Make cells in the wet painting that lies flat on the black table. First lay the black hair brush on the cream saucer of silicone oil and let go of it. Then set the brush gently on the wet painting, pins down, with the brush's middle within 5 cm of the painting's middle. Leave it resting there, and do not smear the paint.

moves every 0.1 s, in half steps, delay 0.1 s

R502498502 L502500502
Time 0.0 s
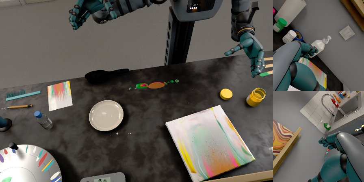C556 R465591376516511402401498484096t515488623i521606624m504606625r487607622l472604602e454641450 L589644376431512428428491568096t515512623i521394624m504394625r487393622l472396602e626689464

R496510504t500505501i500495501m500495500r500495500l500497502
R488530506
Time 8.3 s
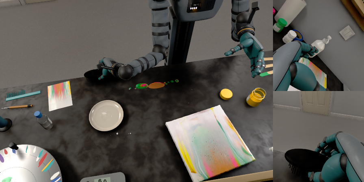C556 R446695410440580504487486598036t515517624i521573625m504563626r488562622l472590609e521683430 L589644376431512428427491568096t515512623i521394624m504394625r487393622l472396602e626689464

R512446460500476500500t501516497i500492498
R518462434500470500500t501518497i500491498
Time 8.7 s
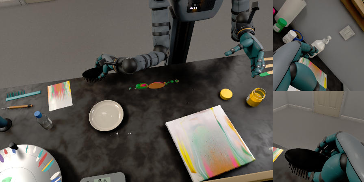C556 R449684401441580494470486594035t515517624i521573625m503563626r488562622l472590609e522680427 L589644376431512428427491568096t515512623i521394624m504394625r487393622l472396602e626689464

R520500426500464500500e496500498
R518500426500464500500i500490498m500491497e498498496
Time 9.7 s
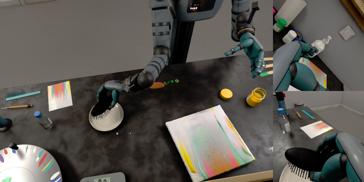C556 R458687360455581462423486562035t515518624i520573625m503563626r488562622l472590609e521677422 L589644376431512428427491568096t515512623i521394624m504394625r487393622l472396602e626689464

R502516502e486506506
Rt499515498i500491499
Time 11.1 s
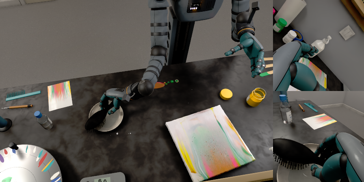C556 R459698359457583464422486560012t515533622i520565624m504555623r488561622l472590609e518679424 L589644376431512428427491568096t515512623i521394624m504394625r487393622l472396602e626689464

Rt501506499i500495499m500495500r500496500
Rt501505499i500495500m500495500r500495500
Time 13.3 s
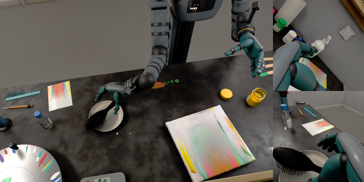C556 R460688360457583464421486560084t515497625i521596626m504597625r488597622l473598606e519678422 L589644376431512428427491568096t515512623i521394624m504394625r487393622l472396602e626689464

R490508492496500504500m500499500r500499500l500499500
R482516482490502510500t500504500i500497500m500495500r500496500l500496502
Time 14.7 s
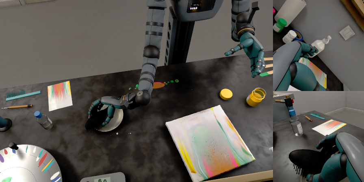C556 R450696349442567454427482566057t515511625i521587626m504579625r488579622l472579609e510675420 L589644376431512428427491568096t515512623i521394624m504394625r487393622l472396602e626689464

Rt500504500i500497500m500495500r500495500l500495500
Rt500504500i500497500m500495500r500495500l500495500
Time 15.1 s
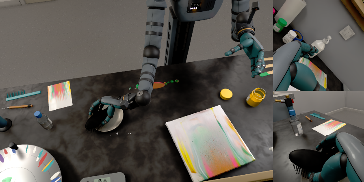C556 R450696349442567454427482566047t515515625i521583626m504572625r488573622l472573609e510675420 L589644376431512428427491568096t515512623i521394624m504394625r487393622l472396602e626689464

Rt500505500i500495500m500495500r500495500l500495500
Rt499500500i500495500m500499500r500495500l500495500
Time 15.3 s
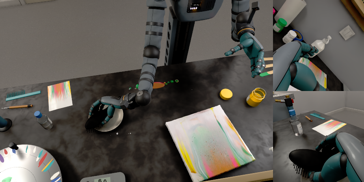C556 R450696349442567454427482566042t515517625i521580626m504570626r488570622l472570609e510675420 L589644376431512428427491568096t515512623i521394624m504394625r487393622l472396602e626689464

Rt500499500i500494500r500495500l500495500
Rt500505499i500498499m500497499r499500500l500502500
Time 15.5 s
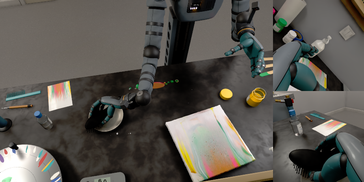C556 R450696349442567454427482566041t515517625i521578626m504569626r488567622l472567609e510675420 L589644376431512428427491568096t515512623i521394624m504394625r487393622l472396602e626689464

Rt501513498i500496499m500496499
Rt501520496i500493498m500494498r500502500
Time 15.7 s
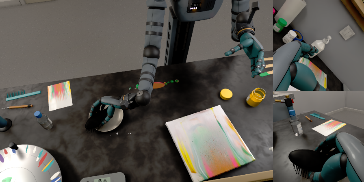C556 R450696349442567454427482566041t515517625i521576626m504569626r488565622l472565609e510675420 L589644376431512428428491568096t515512623i521394624m504394625r487393622l472396602e626689464

Rt501521496i500490499m500493498
Rm500492498
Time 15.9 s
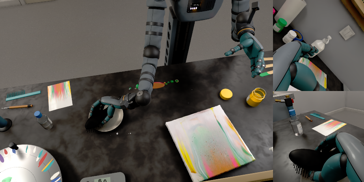C556 R450696349442568454427482566038t515519624i521577625m504569626r487567622l472568609e510675420 L589644376431512428427491568096t515512623i521394624m504394625r487393622l472396602e626689464

Rr500499500
Ri499489498
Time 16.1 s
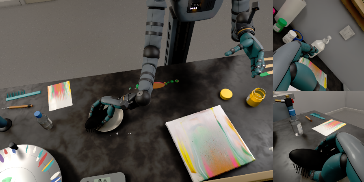C556 R450696349442568454427482566037t515520624i521577626m504569626r488567622l472569609e510675420 L589644376431512428427491568096t515512623i521394624m504394625r487393622l472396602e626689464

hold
hold
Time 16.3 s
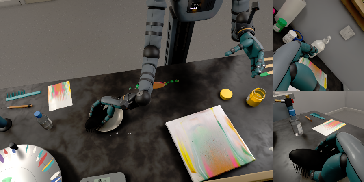C556 R450696349442568454427482566037t515520624i521577626m504569626r488567622l472569609e510675420 L589644376431512428427491568096t515512623i521394624m504394625r487393622l472396602e626689464

R502486504
R506476508500500498500e492500500
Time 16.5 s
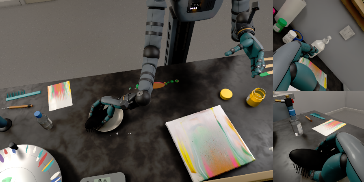C556 R450696349442568454427482566037t515520624i520577625m504569626r488566622l472569609e510675420 L589644376431512428427491568096t515512623i521394624m504394625r487393622l472396602e626689464

R514478516504500492500e488502504
R518482524510500488500
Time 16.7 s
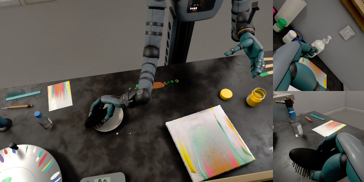C556 R451694350443568454427482566037t515520624i520576625m504569626r488566622l472569609e509675421 L589644376431512428427491568096t515512623i521394624m504394625r487393622l472396602e626689464

R522488526510498486500
R522496526510498486500
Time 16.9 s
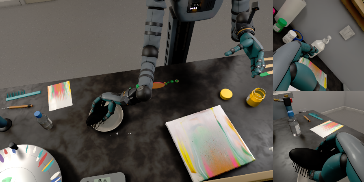C556 R453692352446572457426483565037t515520624i520576625m504569626r488566622l472569609e508676422 L589644376431512428428491568096t515512623i521394624m504394625r487393622l472396602e626689464

R520500522508500490500
R514500518506500492500
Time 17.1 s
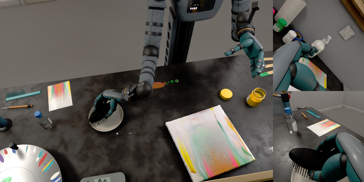C556 R455692355451577459424485564037t515520624i520576625m504569626r488566622l472569609e509677423 L589644376431512428428491568096t515512623i521394624m504394625r487393622l472396602e626689464

R508500512
R504498506
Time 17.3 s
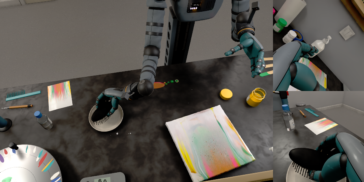C556 R457692357453579461424486563037t515520624i520576625m504569626r488566622l472569609e510678423 L589644376431512428428491568096t515512623i521394624m504394625r487393622l472396602e626689464

hold
hold
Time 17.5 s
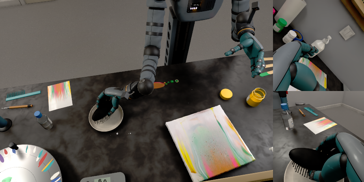C556 R457692357453579461424486563037t515520624i520576625m504569626r488566622l472569609e510678424 L589644376431512428427491568096t515512623i521394624m504394625r487393622l472396602e626689464

R502508500502500500500
R504518498
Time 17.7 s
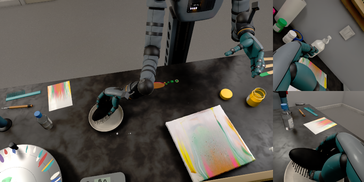C556 R457692357453579461424486563037t515520624i520576625m504569626r488566622l472569609e510678424 L589644376431512428427491568096t515512623i521394624m504394625r487393622l472396602e626689464

R504518498504500498500
R504514500
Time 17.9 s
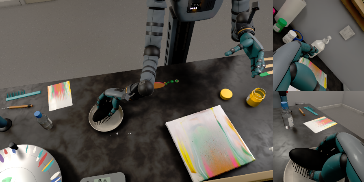C556 R458694357453580462424486563037t515520624i520576625m504569626r488566622l472569609e510678423 L589644376431512428427491568096t515512623i521394624m504394625r487393622l472396602e626689464

R502512502
R500508502
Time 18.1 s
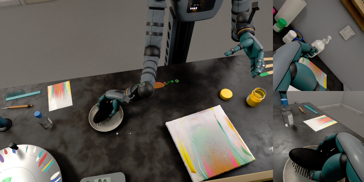C556 R458696356454581463424485563037t515520624i520576625m504569626r488566622l472569609e511677423 L589644376431512428427491568096t515512623i521394624m504394625r487393622l472396602e626689464

R500504502
R502502502
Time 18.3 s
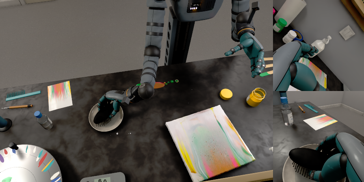C556 R458698356454581463424485563037t515520624i520576625m504569626r488566622l472569609e511678423 L589644376431512428427491568096t515512623i521394624m504394625r487393622l472396602e626689464

R502502504
Rt500519496i501490499m501491497
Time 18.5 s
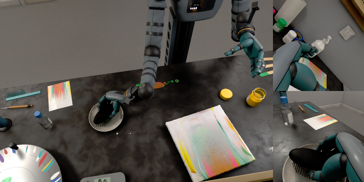C556 R458698356454581463424485563037t515520624i520576625m504569626r488566622l472569609e511678423 L589644376431512428427491568096t515512623i521394624m504394625r487393622l472396602e626689464

hold
hold
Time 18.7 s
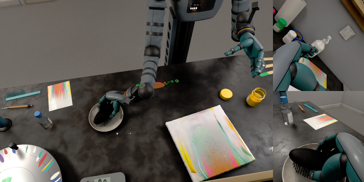C556 R458698356454581463424485563037t516520624i521576625m504569626r488566622l472569609e511678423 L589644376431512428427491568096t515512623i521394624m504394625r487393622l472396602e626689464

Rt499510498i500495499m500496498
Rt501500500i499500500m499500500
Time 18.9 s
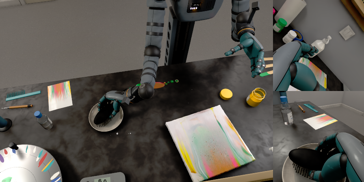C556 R458698356454581463424485563037t516520624i521576626m504569626r488566622l472569609e511678423 L589644376431512428427491568096t515512623i521394624m504394625r487393622l472396602e626689464

Rt500499500i499501500m500501500r500501500l500501500
Rt500499500i499502500m500502500r500502500l500502500
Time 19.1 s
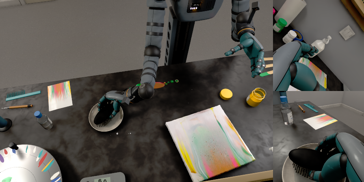C556 R458698356454581463424485563039t516519624i521577626m504569626r488566622l472569609e511678423 L589644376431512428427491568096t515512623i521394624m504394625r487393622l472396602e626689464

Rt500498500i500502500m500502500r500503500l500503500
Rt500498500i500503500m500503500r500504500l500504500
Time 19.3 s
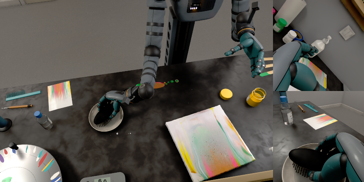C556 R458698357454581463424485563041t516518624i521578626m504570626r488567622l472569609e511678423 L589644376431512428427491568096t515512623i521394624m504394625r487393622l472396602e626689464

Rt499492500i500507500m500512500r500512500l501511500
Rt499488500i500512500m500516500r500514500l500518500
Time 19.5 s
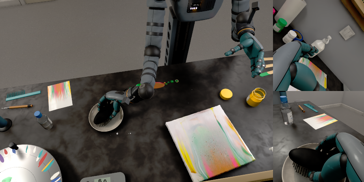C556 R458698357454581463424485563043t516517624i521580626m504572626r487569622l472572609e511678423 L589644376431512428427491568096t515512623i521394624m504394625r487393622l472396602e626689464

Rt499485500i500515500m500518500r500519500l501517499
Rt500486500i500514500m500515500r500518500l501512497
